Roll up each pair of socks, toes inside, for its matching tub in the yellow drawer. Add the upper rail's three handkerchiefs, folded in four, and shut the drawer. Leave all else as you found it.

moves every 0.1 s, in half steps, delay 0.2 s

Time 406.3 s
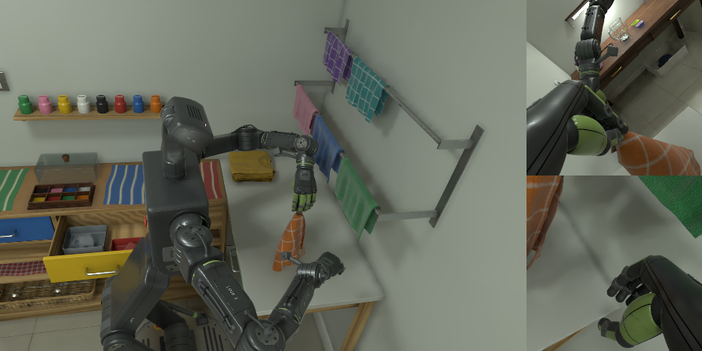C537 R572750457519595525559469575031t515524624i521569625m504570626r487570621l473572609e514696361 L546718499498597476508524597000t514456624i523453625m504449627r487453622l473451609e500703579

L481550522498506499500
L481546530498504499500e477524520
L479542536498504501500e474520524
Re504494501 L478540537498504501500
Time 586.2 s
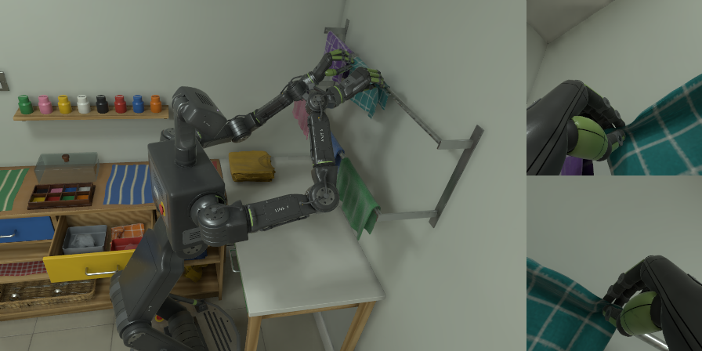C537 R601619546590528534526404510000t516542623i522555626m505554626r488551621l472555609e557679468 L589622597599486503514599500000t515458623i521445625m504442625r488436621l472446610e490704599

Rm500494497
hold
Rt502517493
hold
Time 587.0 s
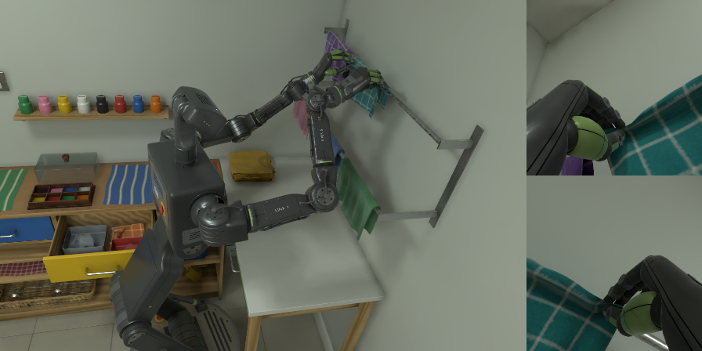C537 R601619546590528534526404510000t516542623i520555626m504554625r488550620l472555609e557678468 L589621597599486503514599500000t515458623i521445625m504442625r488436621l472446610e490704599

hold
hold
hold
hold
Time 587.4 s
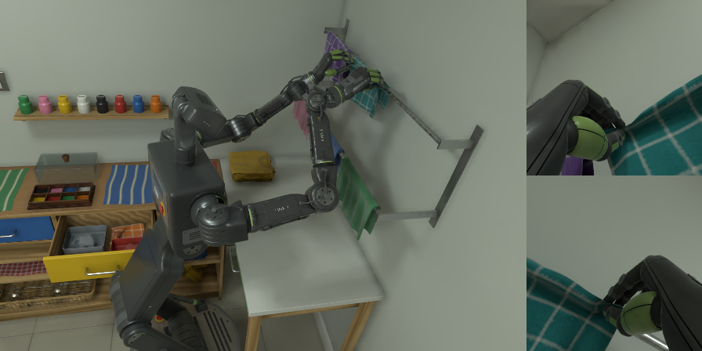C537 R601619546590528534526404510000t516542623i520555626m504554625r488550620l472555609e557678468 L589621597599486503514599500000t515458623i521445625m504442625r488436621l472446610e490704599

hold
hold
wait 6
R485488495497500501500 L485484495500500504500
R469478491 L471468490502500510500e457438550
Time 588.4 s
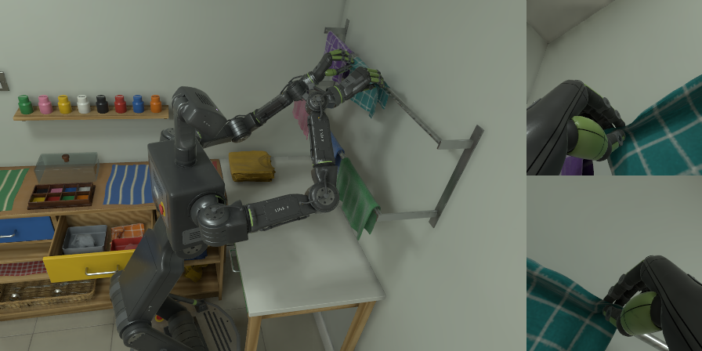C537 R601619546590528534526404510000t516542623i520555626m504554625r488550620l472555609e557679468 L589622597599486503514599500000t515458623i521445625m504442625r488436621l472446610e490704599

R445468489498500504500e495490502 L451452487501500516500t501493498e426400568
R429466485499500506500e490466506 L436450486498498521500t501491497i500507497m501502499r500501500
R422470481498500508500e488460505 L429458485499498524500t501489496i499508497m501503499
R425482481496500509500e488468505 L428472482500500527500t502488495i499509497l500501499
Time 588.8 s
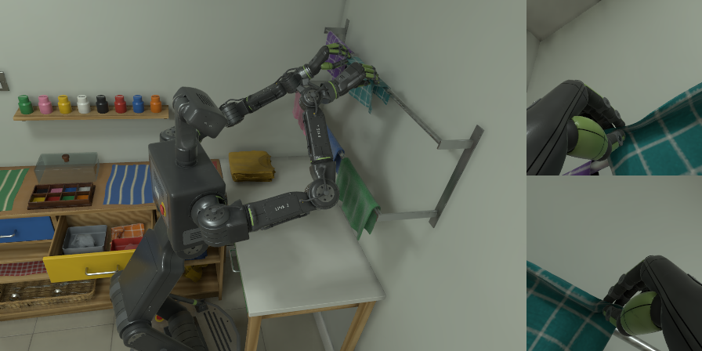C537 R594615544589530534528405511000t516542623i520555626m504554625r488550620l472555609e556676469 L583615595600495503505600500000t515458623i521445625m504442625r488436621l472446610e481692609

R428496478496500509500 L430488479498500526500t502486494i499510496m500504498r500502500
R430504474496500509500 L431500477499500524500t502484493i499512495m500505498
R431510472497500510500 L431510472499500524500
R432516471496500512500e493476496 L432514471499500524500r500502500
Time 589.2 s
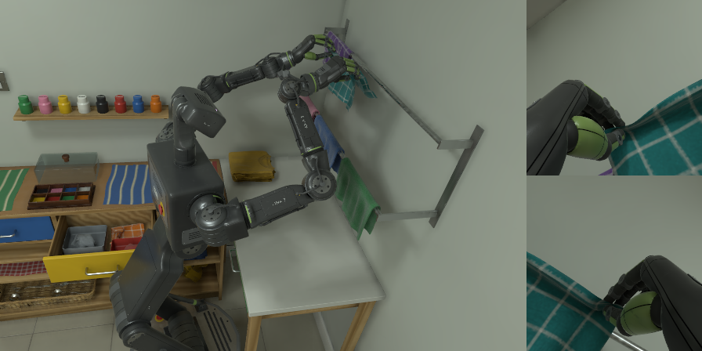C537 R577612540587536533533407514000t516542623i520555626m504554625r488550620l472555609e554668470 L567612591599513504487599499000t515457623i521444625m504443624r488438621l472447609e459670617

R440528472494500513500e495466475 L441526471498502526500
R452540472495502515500e496470471 L452538472499502529500
R467556477495502515500e502494483 L465552476500500527500r500502499
R479566483495500515500 L478564480500500522500
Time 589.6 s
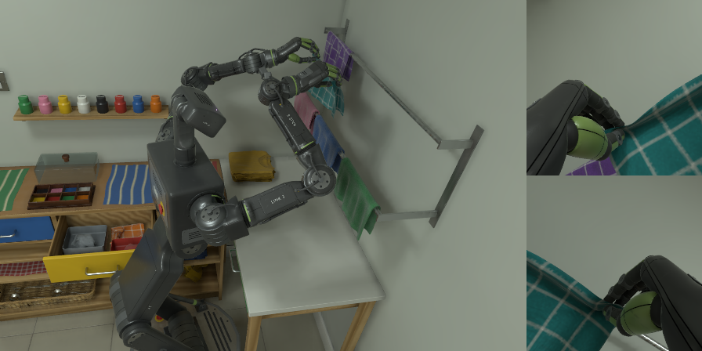C537 R563617535584544532541410517000t516542623i520555626m504554625r488550620l472555609e552663468 L553618586595532504468595498000t515457623i520444625m504443624r488440621l472447609e443662618

R488572488495500515500 L487572487499500520500
R490572488496500513500e511522492 L490572488498502517500t502486494i500511496m500504499e481514506
R489572490495500511500e507496463 L490572488499500515500t501492497i500508497m500502499r500499501e483514507
R488572488495500511500e503480450 L489570486500500513500t501495498i500506498m500501499e487516507
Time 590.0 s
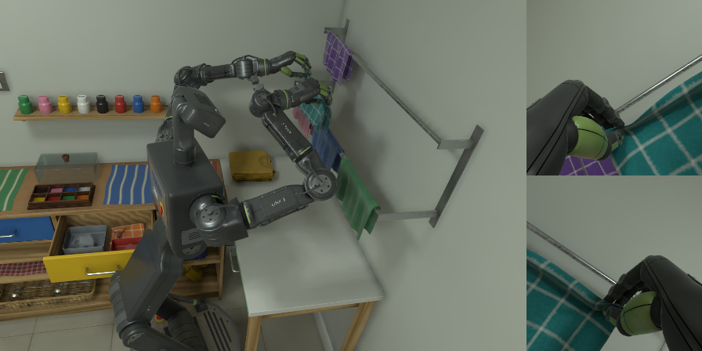C537 R558633532578554530551416520000t516542623i520555626m504553625r488550620l472555609e554665466 L548633583588547504454589498000t515457623i520444625m504443624r488442620l472447609e436663619

R492572485496500513500e503484454 L492572485502500514500
R497572487496500513500e503496466 L496572489499500515500
R502574492496500513500e505506476 L502572492499500515500m500502500
R504574493494500513500e505510480 L505576494500500518500
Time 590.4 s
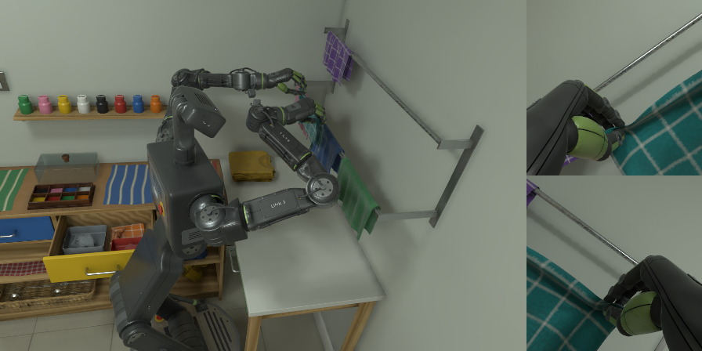C537 R556649530574562528558421522000t516542623i520555626m504553625r488550620l472555609e555663458 L546650581583556504444583498000t515458623i521444625m504442624r488440621l472447609e433667620

R505574494494500513500e504508478 L505574494500500518500
R506572492496500513500e504504475 L504574491499500515500
R506572492496500512500e502498474 L506570492499500515500
R508572493496500512500e499494475 L508572493501500516500
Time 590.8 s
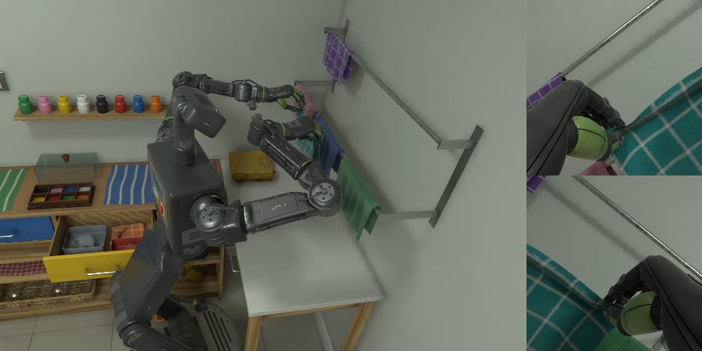C537 R557667529567569525565428525000t516542623i520555626m504553625r488550620l472555609e556665453 L547667581575566503434576497000t515458623i521444625m504443625r488440621l472447609e433670621

R510572494495500511500e497494479 L510574494501500516500
R510572494494500513500e498494481 L512572495499500515500
R512572495496500512500e501500485 L512572495499500515500
R512574495496500512500e507518490 L512574495499500515500
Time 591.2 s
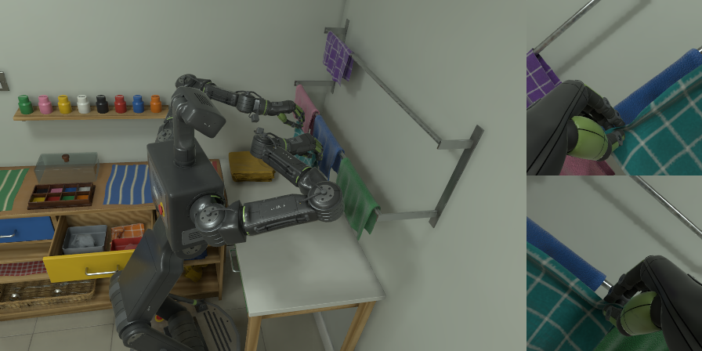C537 R559683528561576523570434528000t516542623i520555626m504553625r488550620l472555609e556664447 L549684580567574503426567497000t515458623i521444625m504443625r488440621l472447609e436673622

R512574495496500512500e513536495 L512574495500500513500
R512574495495500511500e515542496 L512572495500500513500
R512574495495500511500e513540497 L512572495500500513500
R512574495496500512500e511542496 L512574495500500513500
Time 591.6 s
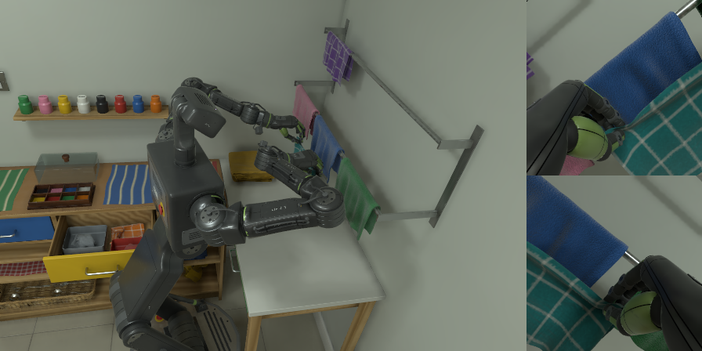C537 R562700528554581521576442529000t516542623i520555626m504553625r488550620l472555609e557667445 L552700579559581503419559497000t515458623i521444625m504443625r488440621l472447609e441676622

R512572495497500510500e510540494 L510574494500500513500
R512572495496500509500e509542496 L510574494499500511500
R512574495495500511500e507540495 L509574496499500511500
R512574495496500512500e504540496 L511574496501500512500
